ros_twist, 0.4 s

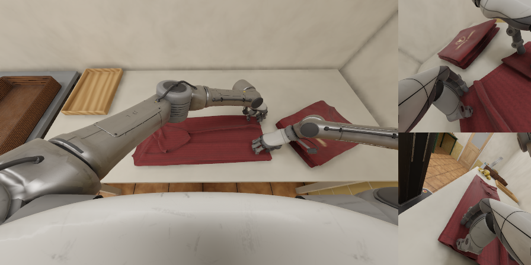R 387 -313 23, 0 2 -100, -4 100 2, 36, tips 14 25 134, 25 77 135, 7 77 136, -11 76 131. L 576 -307 22, 0 -1 -100, -4 100 -1, 35, tips 14 -25 134, 25 -76 135, 6 -76 135, -11 -77 131. Base. Head 0 60. Camera 122 -5 675, 49 0 -87, 0 -100 0

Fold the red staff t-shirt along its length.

right_twist: {linear: {x: 0.001, y: 0.000, z: -0.012}, angular: {x: 0.00, y: 0.00, z: 0.00}}
right_gripper: {position: 0.036}
right_thumb: {thumb_x: 0.000, thumb_y: 0.000, thumb_z: 0.000}
right_index: {index_x: 0.000, index_y: 0.000, index_z: 0.000}
right_middle: {middle_x: 0.000, middle_y: 0.000, middle_z: 0.000}
right_ring: {ring_x: 0.000, ring_y: 0.000, ring_z: 0.000}
left_twist: {linear: {x: -0.001, y: 0.002, z: -0.009}, angular: {x: 0.00, y: 0.00, z: 0.00}}
left_gripper: {position: 0.035}
left_thumb: {thumb_x: 0.000, thumb_y: 0.000, thumb_z: 0.000}
left_index: {index_x: 0.000, index_y: 0.000, index_z: 0.000}
left_middle: {middle_x: 0.003, middle_y: 0.000, middle_z: 0.000}
left_ring: {ring_x: 0.000, ring_y: 0.000, ring_z: 0.000}
cmd_vel: {linear: {x: 0.000, y: 0.000}, angular: {z: 0.000}}
head: {pan: 0.00, tilt: 0.00}
